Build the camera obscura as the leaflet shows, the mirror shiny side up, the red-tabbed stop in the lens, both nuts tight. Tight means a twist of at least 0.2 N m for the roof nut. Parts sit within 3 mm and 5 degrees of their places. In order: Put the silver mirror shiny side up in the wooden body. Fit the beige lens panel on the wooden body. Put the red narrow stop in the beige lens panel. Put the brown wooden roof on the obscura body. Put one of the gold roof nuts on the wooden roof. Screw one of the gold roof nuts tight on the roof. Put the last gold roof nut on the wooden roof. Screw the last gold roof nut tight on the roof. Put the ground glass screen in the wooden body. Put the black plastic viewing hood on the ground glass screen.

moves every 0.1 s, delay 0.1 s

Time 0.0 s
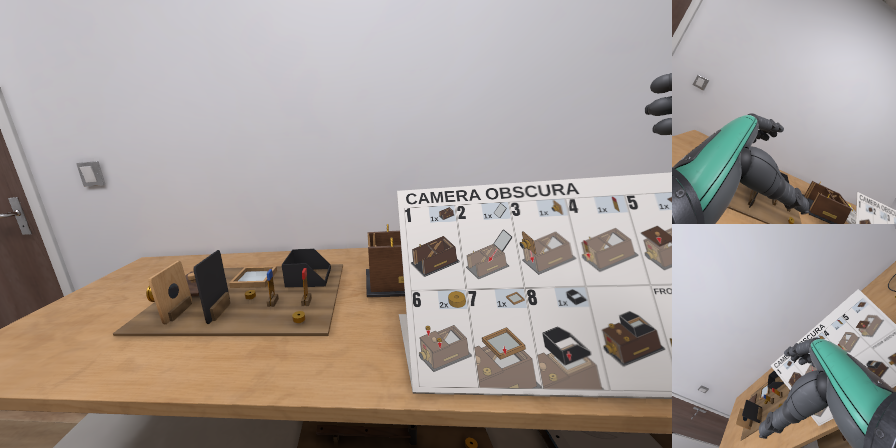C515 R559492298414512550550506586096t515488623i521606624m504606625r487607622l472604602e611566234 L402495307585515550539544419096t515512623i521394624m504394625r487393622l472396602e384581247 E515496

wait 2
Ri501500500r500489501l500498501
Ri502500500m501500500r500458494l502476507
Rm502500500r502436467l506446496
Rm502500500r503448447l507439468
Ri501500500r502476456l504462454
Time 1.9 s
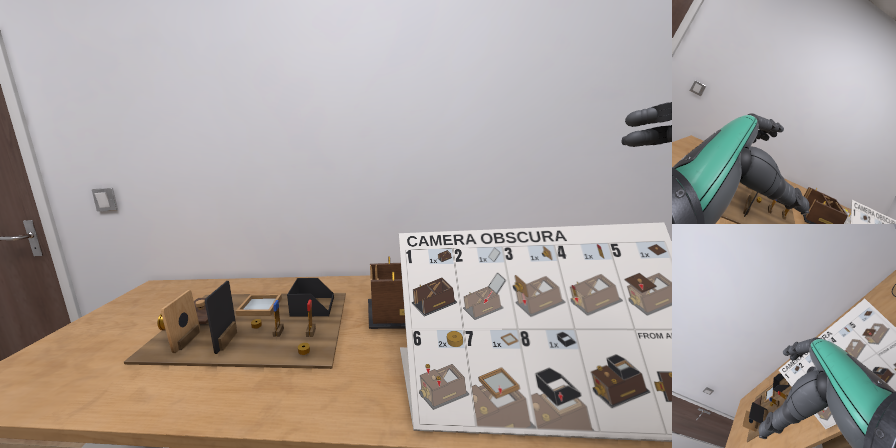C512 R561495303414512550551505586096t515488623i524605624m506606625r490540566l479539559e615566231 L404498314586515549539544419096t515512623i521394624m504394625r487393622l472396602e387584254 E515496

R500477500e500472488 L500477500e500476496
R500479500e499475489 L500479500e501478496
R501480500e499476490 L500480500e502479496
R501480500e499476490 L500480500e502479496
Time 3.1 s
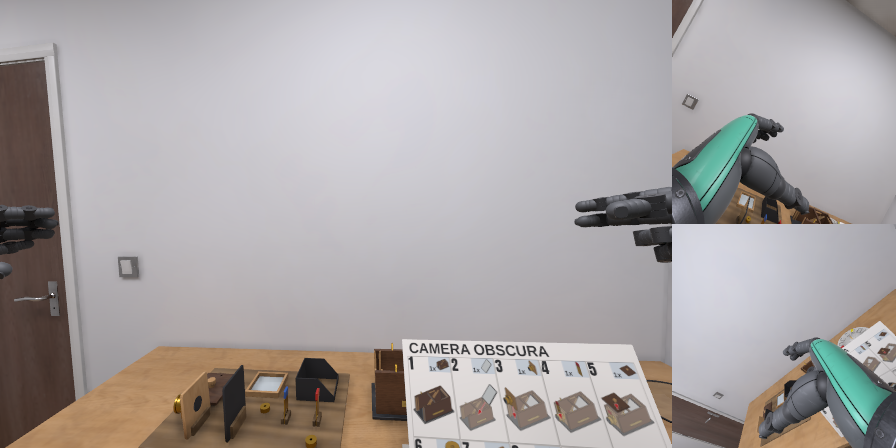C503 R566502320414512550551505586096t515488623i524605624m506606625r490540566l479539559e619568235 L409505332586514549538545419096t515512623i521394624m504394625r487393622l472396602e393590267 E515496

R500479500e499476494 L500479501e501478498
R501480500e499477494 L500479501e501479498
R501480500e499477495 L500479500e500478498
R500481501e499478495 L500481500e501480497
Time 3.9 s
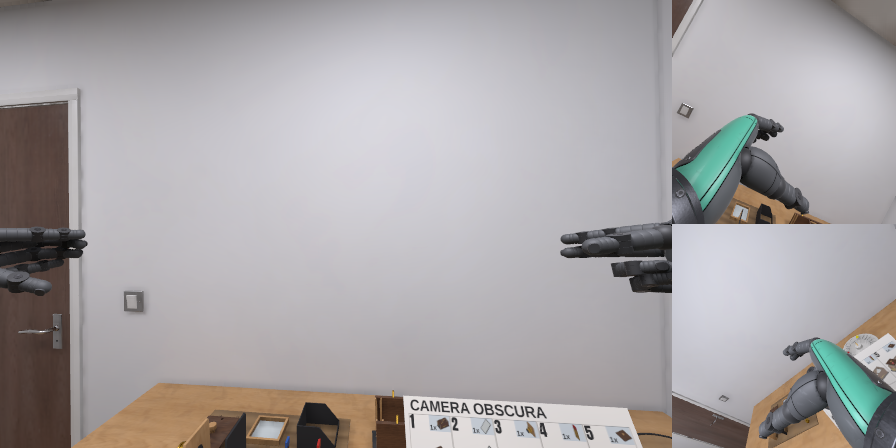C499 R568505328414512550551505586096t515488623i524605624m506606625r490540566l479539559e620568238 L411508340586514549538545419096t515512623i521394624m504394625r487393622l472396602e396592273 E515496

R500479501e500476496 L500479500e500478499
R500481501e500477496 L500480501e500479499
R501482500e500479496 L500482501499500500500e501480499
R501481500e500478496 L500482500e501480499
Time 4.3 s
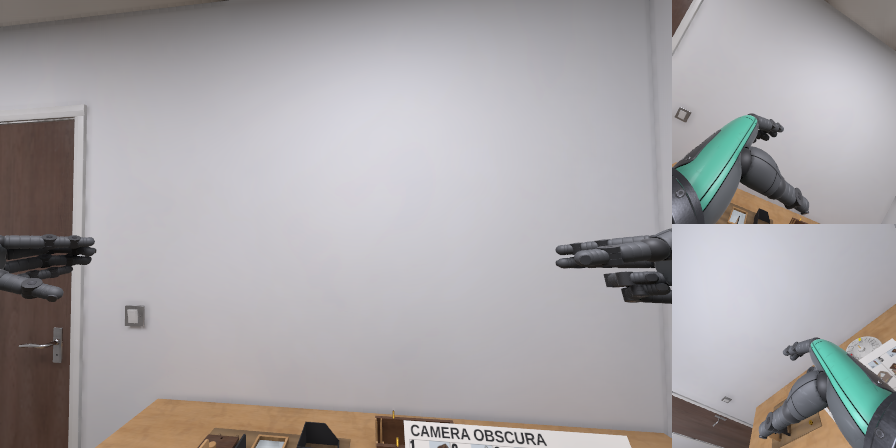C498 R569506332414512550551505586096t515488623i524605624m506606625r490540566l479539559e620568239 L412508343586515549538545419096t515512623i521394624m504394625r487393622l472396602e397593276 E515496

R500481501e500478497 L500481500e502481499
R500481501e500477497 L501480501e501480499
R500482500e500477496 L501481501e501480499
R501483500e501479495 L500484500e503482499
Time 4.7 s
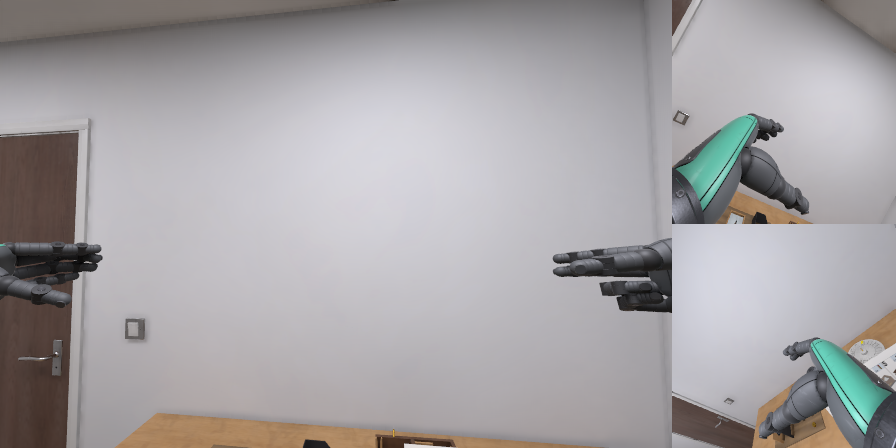C497 R570507334414512550551505586096t515488623i524605624m506606625r490540566l479539559e621566239 L413510346586515548538544419096t515512623i521394624m504394625r487393622l472396602e398592277 E515496

R500487500e501480493 L500487500e505485498
R500491500e501485494 L500491500e504490499
R500495500499500500500e501491497 L500495500e502494500
Le500499501
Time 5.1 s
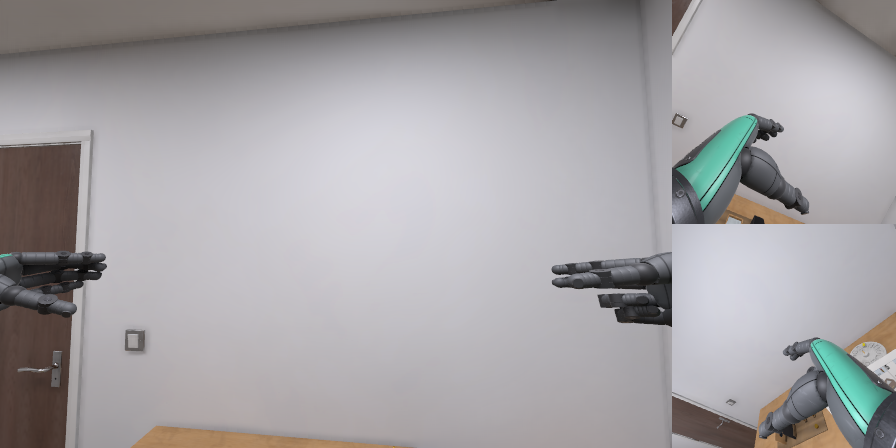C497 R570510335415512551551505586096t515488623i524605624m506606625r490540566l479539559e622568238 L413512347586515549538544419096t515512623i521394624m504394625r487393622l472396602e400596278 E515496

hold
hold
L500498500
hold
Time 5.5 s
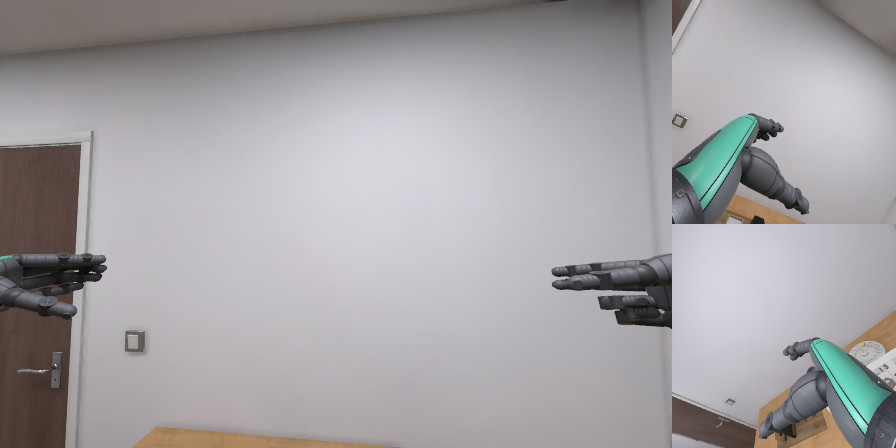C497 R570510335415512550551506586096t515488623i524605624m506606625r490540566l479539559e622568238 L413513347586515549538544419096t515512623i521394624m504394625r487393622l472396602e400596278 E515496

E495505
E475526
E443557
E410591
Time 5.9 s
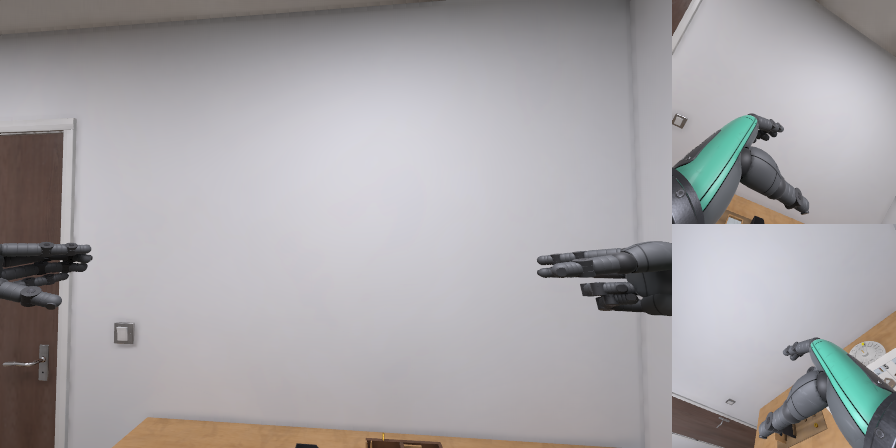C500 R564508339412512546547506588096t515488623i524605624m506606625r490540566l479539559e621566245 L407511342583515553543544421096t515512623i521394624m504394625r487393622l472396602e397594272 E512499

E386615
E377623
E386614
E412589
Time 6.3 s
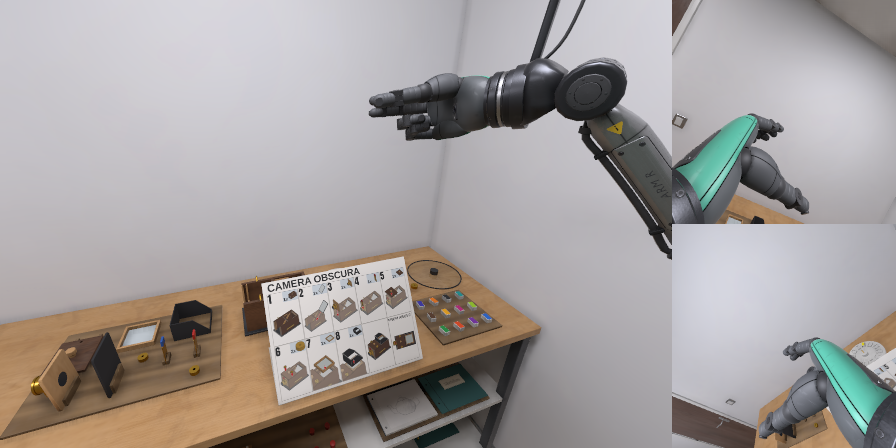C531 R498496356401512494495506600096t515488623i524605624m506606625r490540566l479539559e595554305 L361499279545515588577544454096t515512623i521394624m504394625r487393622l472396602e388582214 E481530

E447554
hold
hold
hold
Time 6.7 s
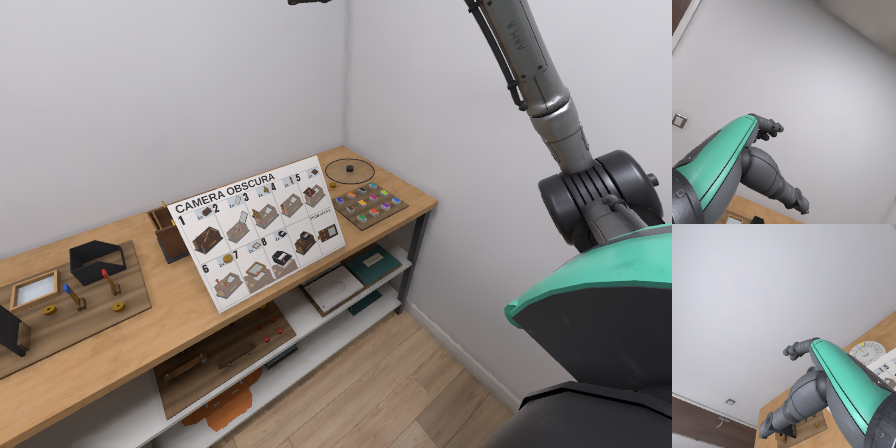C541 R475492356404512477477506597096t515488623i524605624m506606625r490540566l479539559e580550322 L354495255528515595584544468096t515512623i521394624m504394625r487393622l472396602e392578196 E471541

hold
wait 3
B501504501
R500500500 B502510502
B504517502
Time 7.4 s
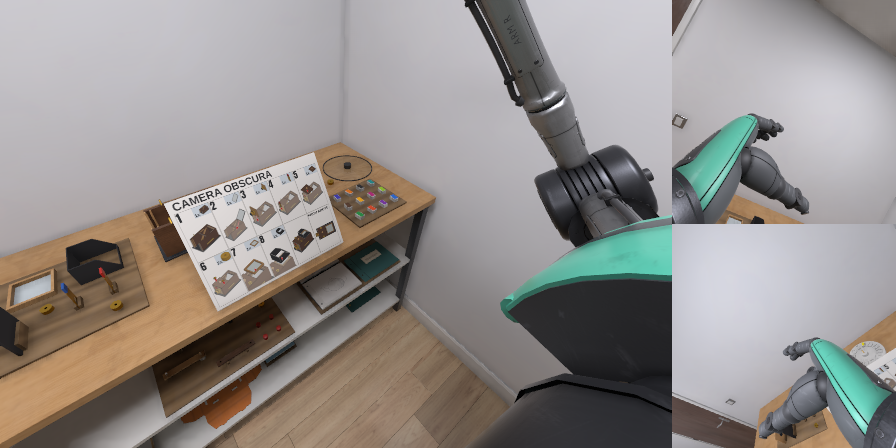C541 R474492356404512476477506597096t515488623i524605624m506606625r490540566l479539559e579550322 L354494254528515595584544469096t515512623i521394624m504394625r487393622l472396602e392578196 E470541

B506524503
B507531504
B508537506
B509542506
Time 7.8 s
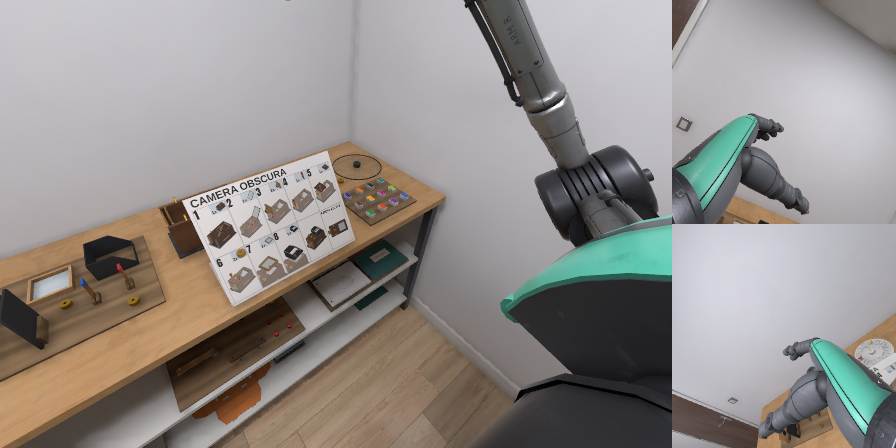C541 R474492356404512476477506597096t515488623i524605624m506606625r490540566l479539559e579550322 L354494254528515595584544469096t515512623i521394624m504394625r487393622l472396602e392578196 E470541

B510547507
B511552508
B512556508
B513559508
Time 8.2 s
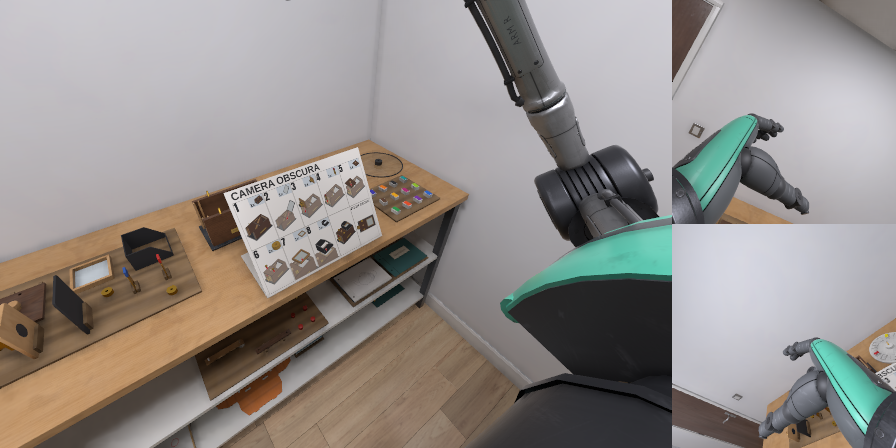C541 R474492356404512476477506597096t515488623i524605624m506606625r490540566l479539559e578550322 L354494254528515595584544469096t515512623i521394624m504394625r487393622l472396602e392578196 E470541

B514561509
B514563510
B514564510
B514565509
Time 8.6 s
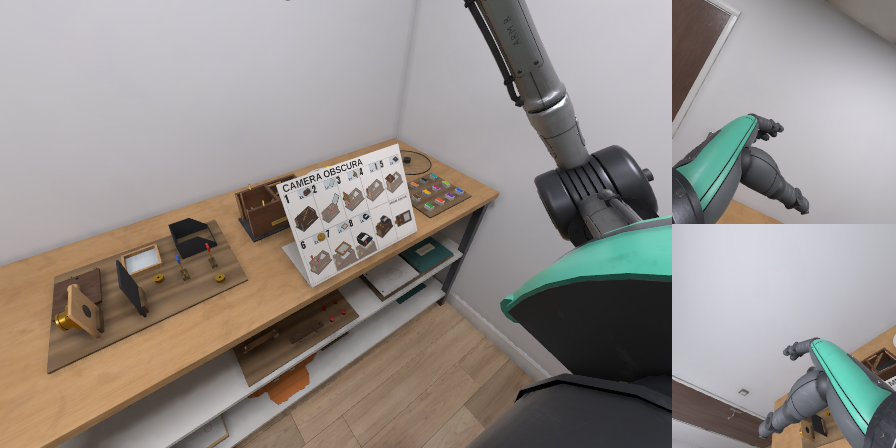C541 R474492356404512476477506597096t515488623i524605624m506606625r490540566l479539559e575550322 L354494254528515595584544469096t515512623i521394624m504394625r487393622l472396602e389578194 E470541

B514564509
B514563509
B513561509
B513558509
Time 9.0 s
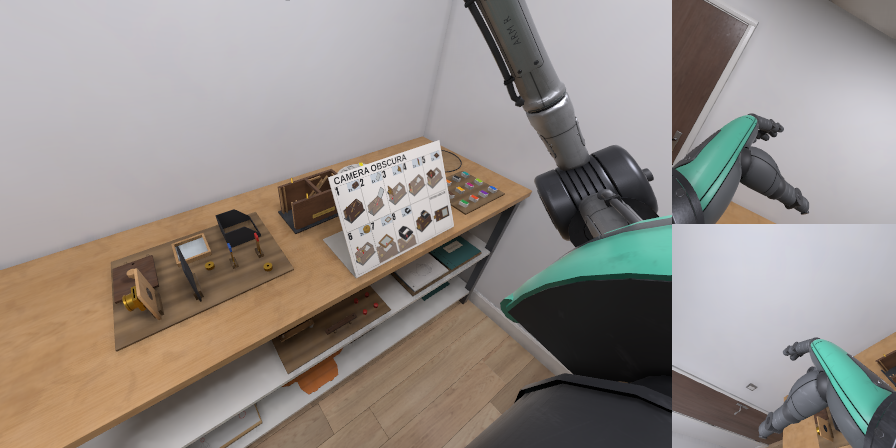C541 R474492356404512476477506597096t515488623i524605624m506606625r490540566l479539559e579550323 L354494254528515595584544469096t515512623i521394624m504394625r487393622l472396602e393578196 E470541

B512555508
B511551507
B510546507
B509540507
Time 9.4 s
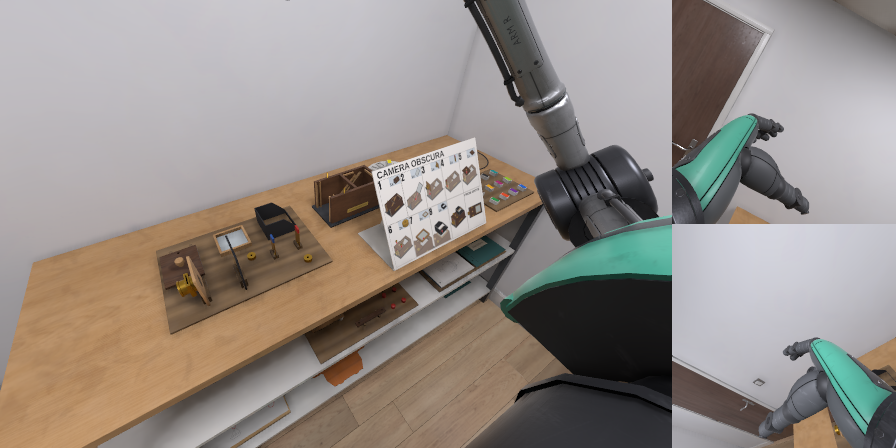C541 R474492356404512476477506597096t515488623i524605624m506606625r490540566l479539559e580550323 L354495254528515595584544469096t515512623i521394624m504394625r487393622l472396602e393578196 E470541

B508535505
B507529504
B505522503
B503515502
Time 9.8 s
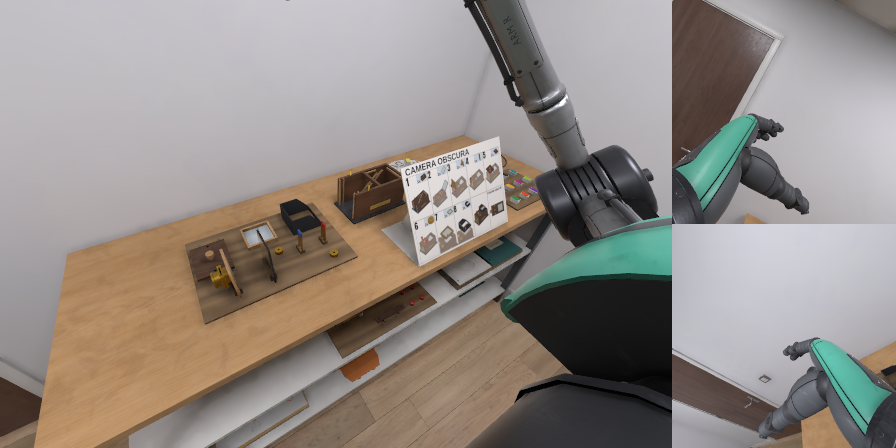C541 R474492356404513476477506597096t515488623i524605624m506606625r490540566l479539559e579550323 L354495254528515595584544469096t515512623i521394624m504394625r487393622l472396602e392578196 E470541

B502509501
hold
hold
hold
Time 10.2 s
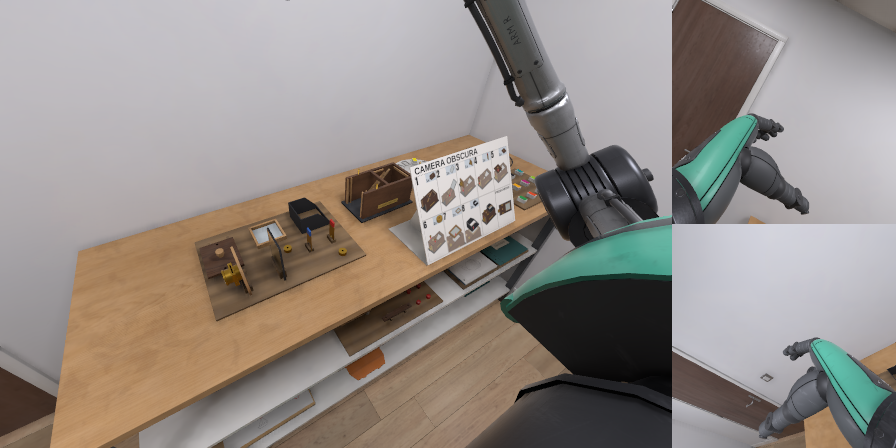C541 R474492356404512476477506597096t515488623i524605624m506606625r490540566l479539559e580550323 L354495254528515595584544469096t515512623i521394624m504394625r487393622l472396602e393578196 E470541

hold
hold
hold
hold
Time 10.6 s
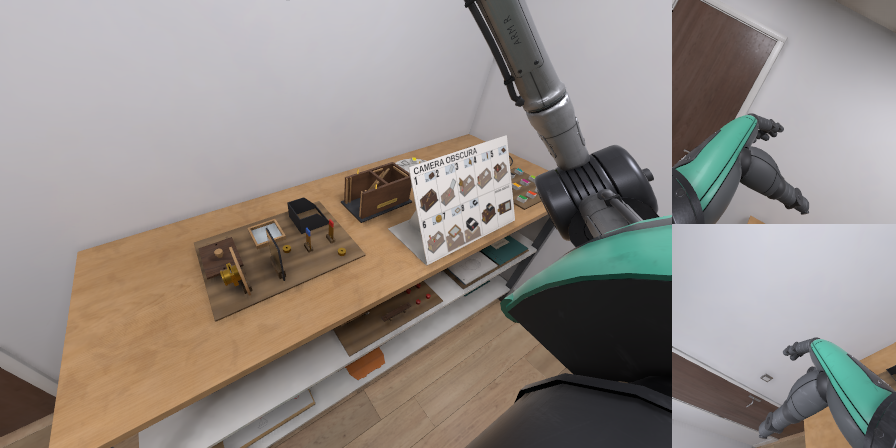C541 R474492356404512476477506597096t515488623i524605624m506606625r490540566l479539559e579550323 L354494254528515595584544469096t515512623i521394624m504394625r487393622l472396602e392578196 E470541

hold
hold
hold
R498499499498499501500
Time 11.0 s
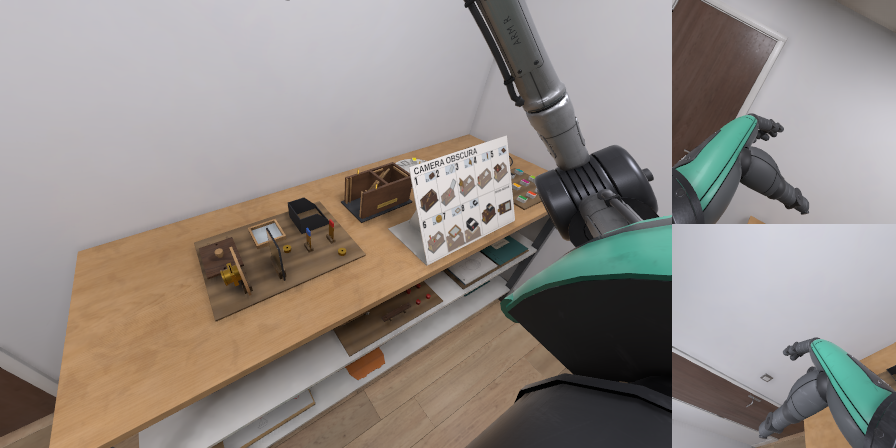C541 R474492356404512476477506597096t515488623i524605624m506606625r490540566l479539559e579550323 L354494254528515595584544469096t515512623i521394624m504394625r487393622l472396602e392578196 E470541

R495498497495498504500
R493496496492497506500e498500501
R491494495488495509500e498499501
R489492493483493512500e495500502
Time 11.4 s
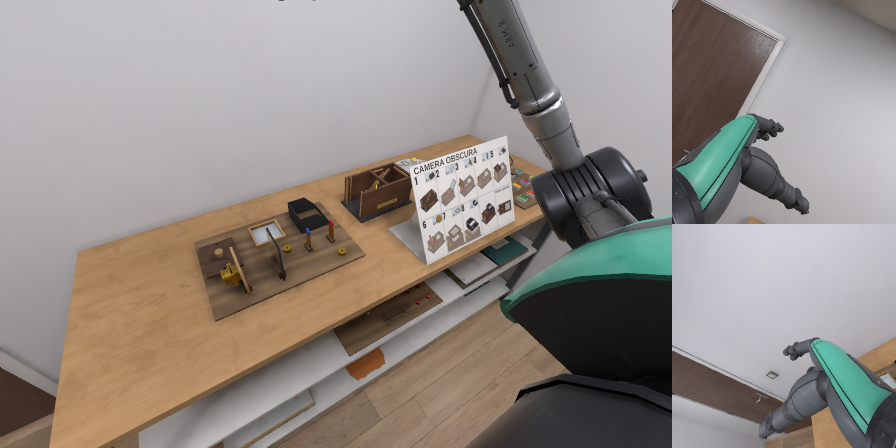C541 R473491355404506473474511596096t515488623i524605624m506606625r490540566l479539559e578550323 L354494254528515595584544469096t515512623i521394624m504394625r487393622l472396602e393578196 E470541

R487491493479492514500e494502502
R487489493475491515500e495502502
R486487494470489517500e493502503
R486486496466487518500e492503503
